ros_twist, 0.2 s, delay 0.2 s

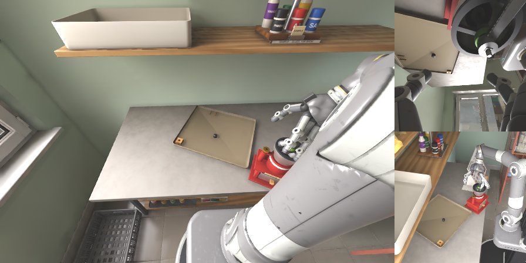R 383 -182 1107, 9 55 -83, -98 22 3, 111, tips 0 -70 176, 30 124 158, 0 65 178, -30 125 157. Base. Camera 19 153 1504, 68 -3 -73, -4 -100 0

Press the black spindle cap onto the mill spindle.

twist: {linear: {x: 0.136, y: 0.155, z: -0.112}, angular: {x: -0.31, y: -0.01, z: 0.41}}
gripper: {position: 0.086}
thumb: {thumb_x: 0.000, thumb_y: 0.018, thumb_z: 0.001}
index: {index_x: 0.000, index_y: 0.000, index_z: 0.000}
middle: {middle_x: 0.000, middle_y: -0.024, middle_z: 0.001}
ring: {ring_x: 0.000, ring_y: 0.000, ring_z: 0.000}
cmd_vel: {linear: {x: 0.000, y: 0.000}, angular: {z: 0.00}}
